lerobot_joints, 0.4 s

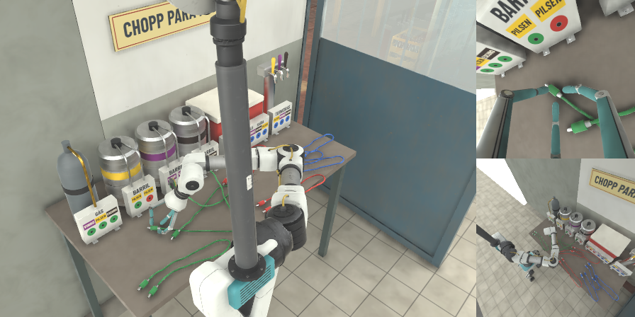R joints 82 57 -82 110 -106 58 13, 586 -112 827, 39 34 -86, -65 -57 -51, 34, tips 0 -23 200, 21 12 199, -20 12 199. Torso joints 269. Base. Camera -385 424 1973, 56 -56 -61, -70 -71 1
{"j1.pos": 81.5, "j2.pos": 57.1, "j3.pos": -82.2, "j4.pos": 109.9, "j5.pos": -105.9, "j6.pos": 58.4, "j7.pos": 13.2, "grip.pos": 19, "thumb_x.pos": 0.0, "thumb_y.pos": -23.2, "thumb_z.pos": 199.8, "index_x.pos": 20.6, "index_y.pos": 11.9, "index_z.pos": 199.3, "middle_x.pos": -19.8, "middle_y.pos": 11.6, "middle_z.pos": 199.2, "t1.pos": 269.4, "forward.pos": 0.0, "left.pos": 0.0, "turn_left.pos": 0.0}

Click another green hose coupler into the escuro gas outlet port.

{"j1.pos": 79.8, "j2.pos": 56.4, "j3.pos": -82.7, "j4.pos": 108.7, "j5.pos": -107.5, "j6.pos": 56.7, "j7.pos": 13.1, "grip.pos": 19, "thumb_x.pos": 0.0, "thumb_y.pos": -22.9, "thumb_z.pos": 199.4, "index_x.pos": 20.2, "index_y.pos": 11.6, "index_z.pos": 199.6, "middle_x.pos": -20.2, "middle_y.pos": 11.9, "middle_z.pos": 199.1, "t1.pos": 269.4, "forward.pos": 0.0, "left.pos": 0.0, "turn_left.pos": 0.0}
